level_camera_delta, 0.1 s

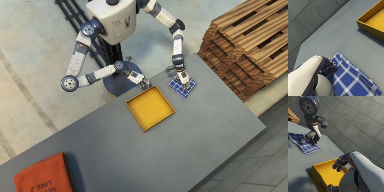R 20 1107 578, 42 89 -20, 80 -47 -38, 41, tips 15 19 124, 24 74 125, 6 75 125, -10 41 66, -21 39 59. L 300 1189 618, 1 100 -1, -56 2 83, 70, tips 15 -5 124, 21 -90 125, 4 -89 126, -12 -90 122, -27 -88 109. Base. Camera 2006, 2 91 40, 100 -2 0

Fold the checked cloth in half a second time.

R500500500500500500499t500500500i500500500m500500500r500500500l500500500 L495504508501516501501t500501501m500500501r500500499l499497499
